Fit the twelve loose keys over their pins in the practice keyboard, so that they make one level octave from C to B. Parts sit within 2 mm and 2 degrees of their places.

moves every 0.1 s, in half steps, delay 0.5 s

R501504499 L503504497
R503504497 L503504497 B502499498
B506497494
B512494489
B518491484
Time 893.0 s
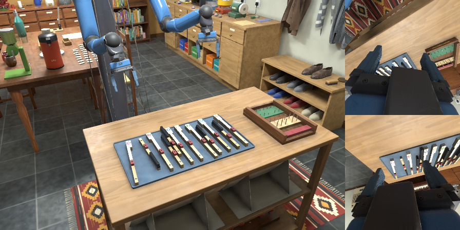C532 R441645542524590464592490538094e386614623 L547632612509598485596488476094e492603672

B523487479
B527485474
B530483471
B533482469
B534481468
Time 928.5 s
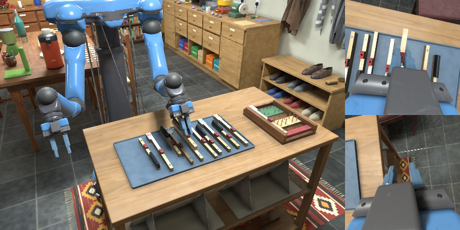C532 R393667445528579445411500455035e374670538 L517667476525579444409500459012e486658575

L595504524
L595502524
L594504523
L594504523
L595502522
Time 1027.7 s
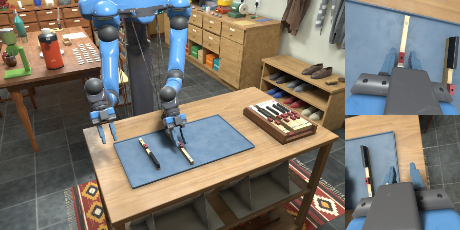C532 R433667465527579445410500456035e415670558 L505687483524580445409499459033e501657591

L500488496
L500472496
L502458496
L505446498
L523442503
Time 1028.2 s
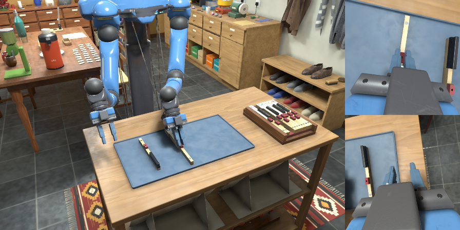C532 R433667465527579445410500456035e415670558 L505687483524580445409499459011e501657591

L546444510
L573456519
L587472527
L595488529
L595500529
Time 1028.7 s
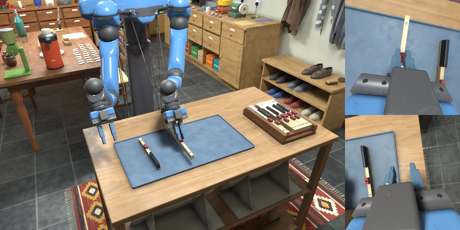C532 R433667465527579445410500456035e415670558 L506676484524580445409499459011e502655589

L595504529
R504506500 L595504529
R515512514 L595504529
R528518532 L595504530
R543526551502500501500 L596504531
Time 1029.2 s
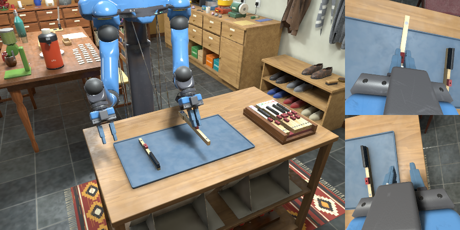C532 R433667465527579445410500455035e415670558 L528666491524580445409499459011e513659592

R555534564 L597502530501500498500
R559536569 L595502529
R559536569502498501500 L593502529
R559536569 L595504530
R556536567 L595504529500500500500
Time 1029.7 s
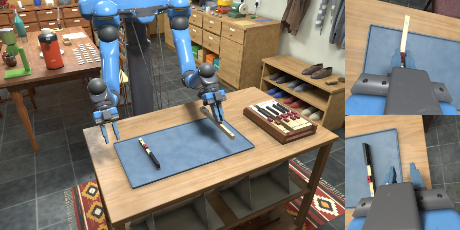C532 R437669470527579445410500456035e417674564 L554666500524580445409499459011e526662597

R545530552502500501500 L595502529
R532520534 L595502529
R516512517 L597506529
L596510531
L595512530
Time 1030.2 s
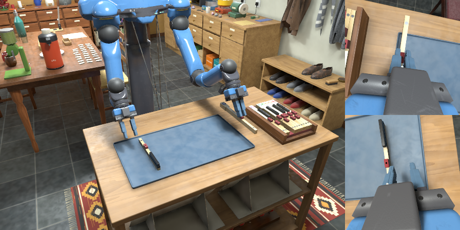C532 R454678490527580446411500455035e422683581 L580667510524580445409500460011e539661602

R502504496 L591516529
L574514522
L552510513
L527504505
R499504497
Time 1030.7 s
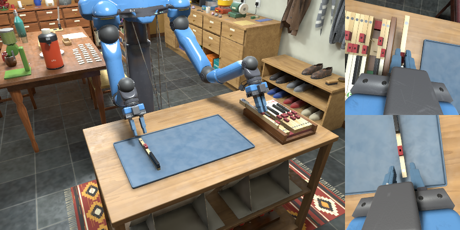C532 R459681497527580447411500455035e422684585 L607667519524580445408499460011e552657606

hold
hold
hold
hold
L504506497
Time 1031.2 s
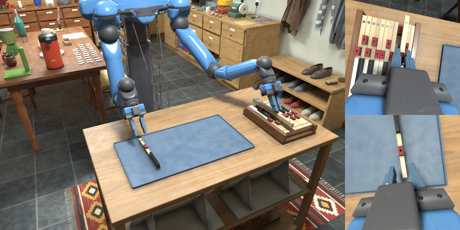C532 R459681497527580447411500455035e423684585 L621669524524580445409500460011e558654608

R501502498
hold
hold
hold
R502506496 L505506496
R502508496 L505510496500502500500
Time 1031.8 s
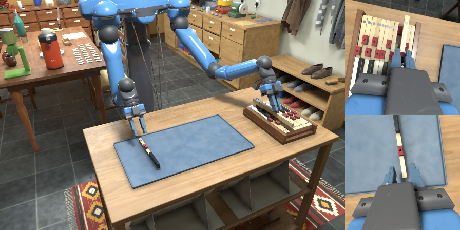C532 R459681497527580447411500455035e423684585 L621669524524580445409500459011e558654608

R504510497 L503512495
R504514497 L503510495
R502516496 L503508495
R500514496 L504510497
R502514496 L503512499
R501514498 L502514496
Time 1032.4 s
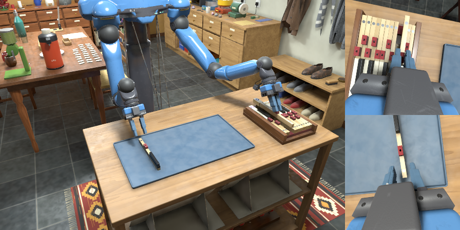C532 R459682497527580447411500455035e423684585 L621671524524580445408500460011e558655608

R501512498 L502514496
R502512496 L502514496
R502514496 L504514497
R501514498 L502516496
R501512498 L502516496
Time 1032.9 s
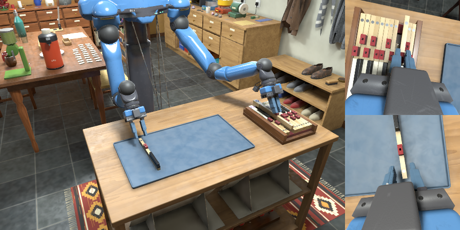C532 R460685497527580447411500455035e422685587 L621673524524580445408500460011e558655608

R501512498 L502516496
R501514498 L502514496
R499514497 L502514496
R499512497 L503514495
R501512498 L503514495
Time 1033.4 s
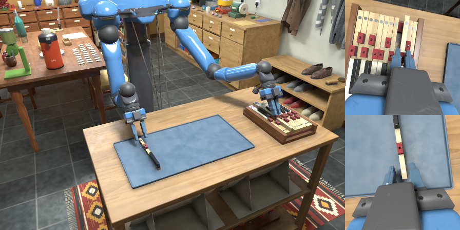C532 R460688497527580447411500455035e422685588 L621676524524580445408500460011e557656609

R502512496 L502510496
R502510496 L502508496
R501508498 L502506496
L502506496
hold
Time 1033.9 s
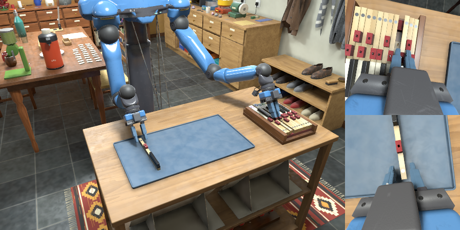C532 R460690497527580447411500455035e421686589 L621679523524580445408500460011e557657609

hold
R501504498500500500466 L502504496500500500510
L502504496500500500507
hold
hold
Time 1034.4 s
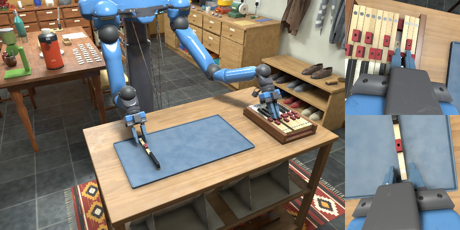C532 R460691497527580447411500455035e421686590 L621680523524580445408500460011e556657610

hold
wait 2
R500492496 L505486496
R500476496 L505460496
R501458498 L492432494500506500500
R501444498 L475414487500514500500
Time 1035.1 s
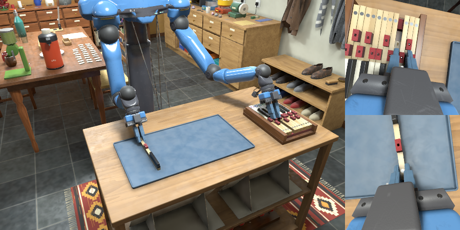C532 R460691497527580447411500455012e421686590 L621680523524580445408500460018e556658610

R511448497500494500500 L458418481500522500500
R525462495500486500500 L443442475499530502515
R539478493500476500500 L439470471499534502500
R551492492500468500500 L438492473500534500500
R556498492500464500500 L439502474500532500500
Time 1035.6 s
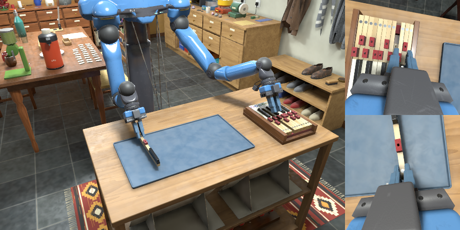C532 R460682497527580447411500455012e423684585 L618665522521580443406500465018e558653607

R556496492500464500500 L437504474500534500500
R556498492501464498500 L437504474499534502500
R557498493501464498500 L437504474499532502500
R556498492498464499500 L439504475502532501500
R555498494498464499500 L439502475502534501500
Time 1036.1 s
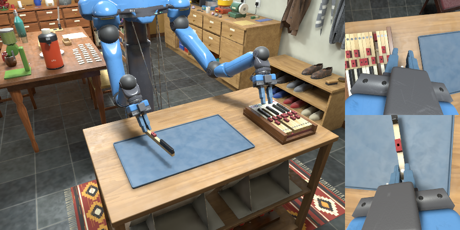C532 R471676496538581455424500435012e426680577 L601656516503579439400500494034e556651603

R555498494500464500500 L437502474499534502500
R555498494500464500500 L438504477499534502500
R555498494501464498500 L438504477500534500500
R553498493501466498500 L438502477500532500500
R553498493500466500500 L438504477500532500500
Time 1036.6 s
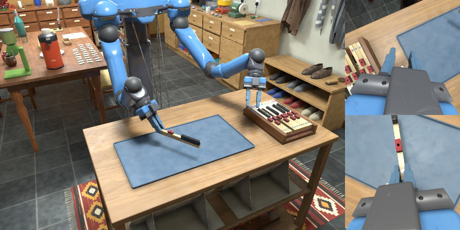C532 R486674494552580471452500413012e431675569 L583656510483579442404499527033e553649599

R554498496500464500500 L440504476500532500500
R552498495500464500500 L440502476499534502500
R553498493498464499500 L439502478499534502500
R553498493498464499500 L438504477500532500500
R551498492500466500500 L440504476500532500500
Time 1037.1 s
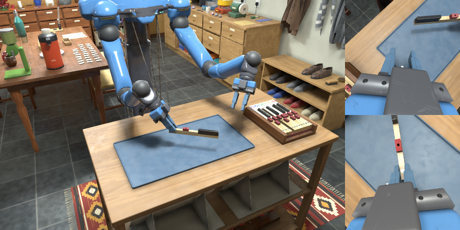C532 R501673494559581491484500401012e438666559 L565657505466579450417500556033e549646594

R551498492501466498500 L440502476500534500500
R552498491500464500500 L440502476500532500500
R546498490500470500500 L451502477499526502500
R534500490500480500500 L467502481499520502500
R521504490500490500500 L484502487500512500500
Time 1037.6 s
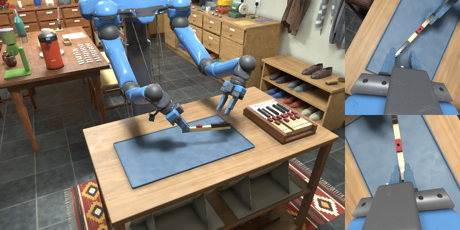C532 R514672493558581510516500401012e444656552 L549657500453579461436500577033e545641589

hold
hold
L504504493
hold
L502512492
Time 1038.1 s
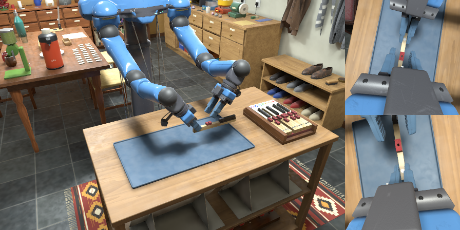C532 R525671492554580525542500409012e454635543 L535656496444579474458500591033e541630581

L502522492
L501534494
L501544494
L501542494500498500500
L504530493
